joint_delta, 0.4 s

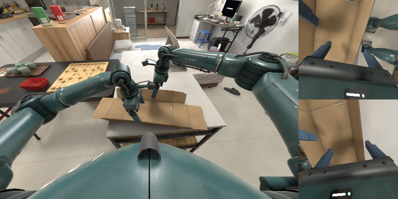R joints 89 18 -94 73 -80 76 -31, 531 -27 120, -4 23 -97, 99 -9 -6, 101. L joints 63 30 -67 115 -106 94 -18, 387 42 118, 2 -24 -97, -99 9 -4, 101. Torso joints 360. Base. Head 0 48. Camera 109 0 506, 67 0 -74, 0 -100 0

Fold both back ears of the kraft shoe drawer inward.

R548614462725473504609486 L506570518553527547489485 T498 B500500500
